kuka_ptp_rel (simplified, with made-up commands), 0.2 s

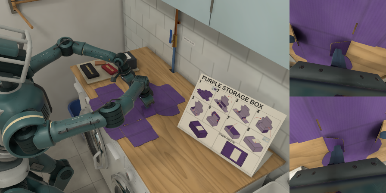R joints 99 17 -107 63 -78 63 -138, 632 -67 51, 26 19 -95, -7 98 18, 0. L joints 102 19 -112 65 -74 61 -138, 629 95 49, 25 -18 -95, 3 98 -18, 0. Torso joints 340. Base. Camera 90 -1045 980, 38 70 -61, 88 -48 0

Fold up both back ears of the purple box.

R: PTP_REL {A1 7.80, A2 3.46, A3 -4.13, A4 11.38, A5 -0.88, A6 4.04, A7 7.87}
L: PTP_REL {A1 7.27, A2 3.49, A3 -2.72, A4 11.16, A5 -2.72, A6 4.85, A7 7.90}
